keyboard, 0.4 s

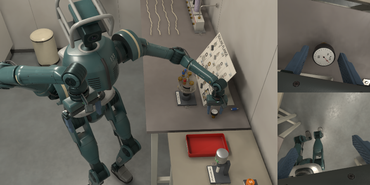R -215 794 701, 0 100 0, -73 0 -68, 110. L 406 1290 1181, 0 100 0, -100 0 3, 60. Base. Camera 1337, -2 69 73, 100 3 0

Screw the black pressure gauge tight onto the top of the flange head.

L> f1 x40
